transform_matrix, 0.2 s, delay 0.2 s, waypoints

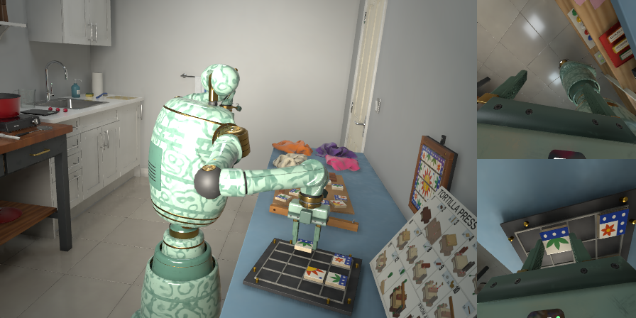R 166 -607 50, 0 0 -100, 65 -76 0, 49. L 320 339 166, 0 0 -100, 0 -100 0, 110. Base. Camera -489 -1419 569, 44 86 -26, 90 -44 7
right matrix: 0.756 0.654 0.002 0.166 0.654 -0.756 -0.003 -0.607 -0.001 0.004 -1.000 0.050; gripper: 0.049
left matrix: 1.000 0.001 0.001 0.320 0.001 -1.000 0.001 0.339 0.001 -0.001 -1.000 0.166; gripper: 0.110
base: 0.000 0.000 0.000

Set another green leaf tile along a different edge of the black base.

right matrix: 0.760 0.650 0.007 0.166 0.650 -0.760 -0.005 -0.607 0.002 0.008 -1.000 0.041; gripper: 0.039
left matrix: 1.000 0.001 -0.001 0.320 0.001 -1.000 0.000 0.340 -0.001 0.000 -1.000 0.166
base: 0.000 0.000 0.001
